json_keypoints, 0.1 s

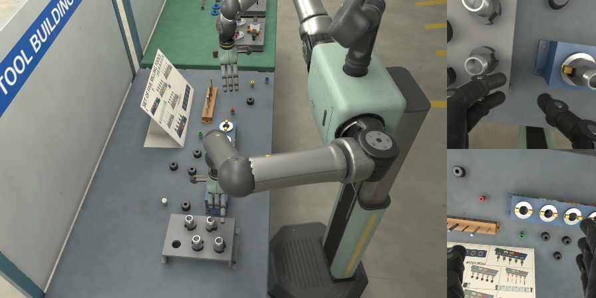R 373 -428 363, 0 0 -100, 0 100 0, 126, tips 0 -75 145, 23 74 147, 0 74 147, -23 74 147. L 470 35 172, 3 1 -100, -17 -99 -1, 36, tips 0 28 145, 23 -26 147, 0 -26 146, -23 -101 131. Base. Camera 475 819 1346, -3 -66 -75, -99 10 -5
{"right": {"points": [373.2, -428.1, 483.2, 372.9, -500.9, 363.1, 373.0, -354.8, 363.4], "thumb": [0.0, -75.3, 145.1], "index": [23.0, 73.6, 146.7], "middle": [0.0, 73.6, 146.7], "ring": [-23.0, 73.6, 146.7]}, "left": {"points": [466.1, 34.5, 291.8, 465.5, 7.6, 171.6, 475.0, 63.0, 172.2], "thumb": [0.0, 27.6, 145.1], "index": [23.0, -25.9, 146.9], "middle": [0.0, -26.4, 146.5], "ring": [-23.0, -100.6, 131.1]}, "base": [0.0, 0.0, 0.000]}

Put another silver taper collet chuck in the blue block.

{"right": {"points": [372.5, -429.3, 483.1, 372.3, -502.3, 363.0, 372.5, -356.2, 363.2]}, "left": {"points": [469.7, 75.4, 292.2, 472.4, 47.7, 172.1, 473.1, 103.8, 172.3], "thumb": [0.0, 27.9, 145.0], "index": [23.0, -25.8, 147.0], "middle": [0.0, -26.3, 146.5], "ring": [-23.0, -102.7, 129.2]}, "base": [0.0, -0.1, 0.000]}
